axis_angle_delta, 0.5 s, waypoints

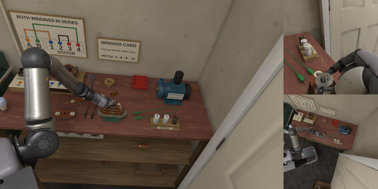R 235 -531 130, 6 -77 -64, -100 -9 1, 14, tips 13 21 105, 13 57 105, 5 37 54, -9 36 48. Base. Camera -387 -175 921, 53 -47 -71, -58 -81 12

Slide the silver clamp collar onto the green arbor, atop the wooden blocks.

position: 0.0 0.0 -0.9; gripper: 0.0; thumb: 0.0 0.7 -0.1; index: 0.1 -0.7 -0.2; middle: 0.0 0.0 0.0; ring: 0.0 0.0 0.0
base: 0.0 0.0 0.0
